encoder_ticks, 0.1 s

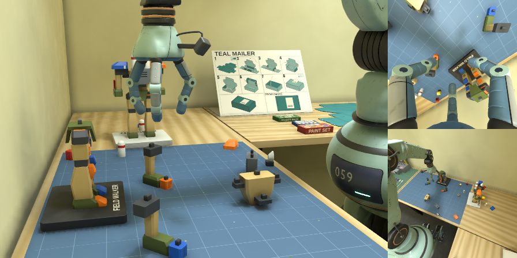R joints 6 23 89 1 58 -9, 513 -58 971, 1 0 -100, 100 3 1, 69, tips 0 -43 146, 37 21 146, -37 21 146. Torso joints 236. Base. Camera 776 585 1099, -45 -86 -23, -89 46 0
2121,2315,3061,2063,2704,1949,69,0,-43,146,37,21,146,-37,21,146,236,0,0,2048

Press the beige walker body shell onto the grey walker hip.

2102,2248,3213,2063,2624,1898,70,0,-43,146,36,21,147,-37,22,146,236,0,0,2048
